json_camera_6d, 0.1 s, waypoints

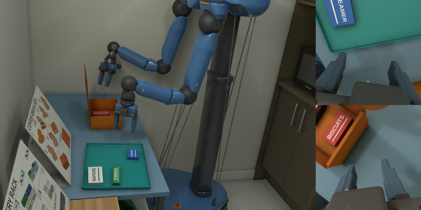R -323 -126 2007, -27 96 -2, -86 -23 46, 44. L -158 109 1603, -13 91 38, -96 -21 17, 74. Base. Camera 1648, 9 -91 -40
{"right": {"position": [-0.323, -0.126, 2.007], "rotation": [-0.435, -0.137, -0.890, -0.859, -0.232, 0.456], "gripper": 0.044}, "left": {"position": [-0.158, 0.109, 1.603], "rotation": [-0.231, 0.349, -0.908, -0.964, -0.207, 0.166], "gripper": 0.074}, "base": [0.000, 0.000, 0.000]}

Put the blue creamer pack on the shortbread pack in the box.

{"right": {"position": [-0.323, -0.126, 2.007], "rotation": [-0.435, -0.136, -0.890, -0.859, -0.233, 0.456], "gripper": 0.044}, "left": {"position": [-0.141, 0.124, 1.581], "rotation": [-0.112, 0.369, -0.923, -0.987, -0.148, 0.060], "gripper": 0.074}, "base": [0.000, 0.000, 0.000]}
